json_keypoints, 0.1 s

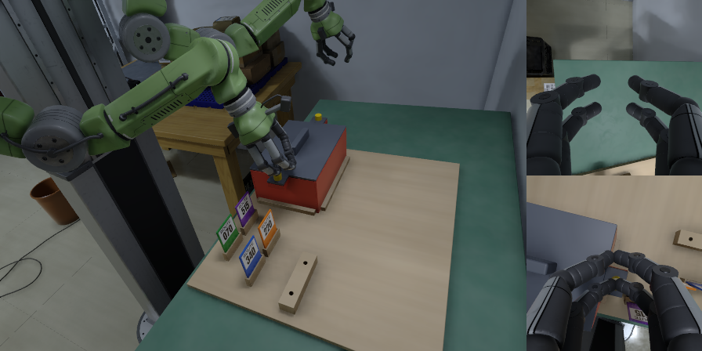R 407 94 149, 38 14 -92, 35 -94 0, 0, tips 18 -6 147, 18 6 147, -18 7 145, -18 -4 145. L 324 617 188, 22 37 -90, 97 5 25, 30, tips 18 23 146, 18 -23 147, -18 -23 146, -18 23 147. Base. Camera 732 -378 565, -50 62 -60, 84 53 -16
{"right": {"points": [361.8, 76.5, 258.4, 403.4, 103.1, 148.6, 410.4, 84.4, 148.5], "thumb": [18.4, -6.2, 146.9], "index": [18.4, 5.9, 146.7], "middle": [-18.4, 6.9, 145.4], "ring": [-18.4, -4.4, 145.5]}, "left": {"points": [297.5, 572.6, 296.4, 347.9, 618.3, 194.4, 299.7, 615.9, 181.8], "thumb": [18.5, 22.6, 146.5], "index": [18.4, -23.3, 146.9], "middle": [-18.4, -23.0, 146.4], "ring": [-18.4, 23.1, 147.1]}, "base": [0.0, 0.0, 0.000]}

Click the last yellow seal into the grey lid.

{"right": {"points": [361.5, 75.0, 242.9, 401.7, 101.1, 132.5, 408.8, 82.4, 132.4], "thumb": [18.4, -1.7, 145.1], "index": [18.4, -0.5, 144.0], "middle": [-18.4, 1.2, 144.3], "ring": [-18.4, -0.4, 144.5]}, "left": {"points": [298.4, 572.8, 296.3, 348.6, 618.4, 194.2, 300.4, 616.1, 181.6], "thumb": [18.5, 22.6, 146.4], "index": [18.4, -23.8, 146.4], "middle": [-18.4, -22.7, 146.4], "ring": [-18.4, 23.2, 147.0]}, "base": [0.2, -0.1, 0.000]}
